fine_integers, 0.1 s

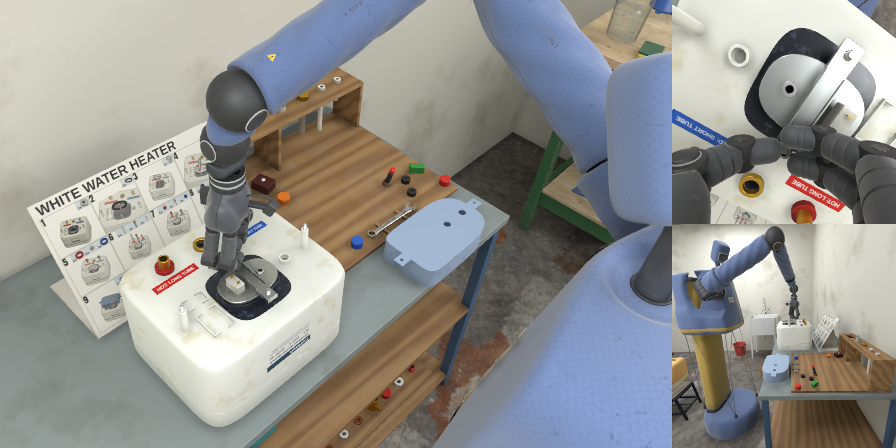R 666 88 239, 1 0 -100, -54 84 0, 1, tips 0 -14 159, 15 6 158, -15 14 161. Base. Camera -12 527 1113, 50 -52 -70, -67 -74 7
66646,8792,23923,-8844,30045,8,105,0,-1352,15929,1517,599,15796,-1517,1407,16143,0,0,0

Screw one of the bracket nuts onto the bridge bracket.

66449,9208,23909,-2279,31245,-16,0,0,-705,15531,1517,544,15799,-1517,656,15754,13,-15,1
